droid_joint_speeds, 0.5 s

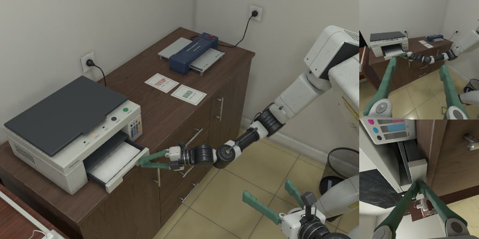R joints 52 15 -36 80 36 -26 -70, 802 -291 31, 96 -19 -20, -20 4 -98, 0. L joints 66 56 -17 134 -52 13 -107, 481 128 331, 23 -93 -28, -97 -21 -11, 124. Torso joints 383. Camera 825 656 1115, -13 -73 -67, -99 17 1

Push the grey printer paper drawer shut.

[0.25, 0.06, 0.14, -0.44, -0.36, 0.18, 0.26, 1.00, 0.00, 0.00, 0.00, 0.00, 0.00, 0.00, 0.00, 0.00, 0.000]
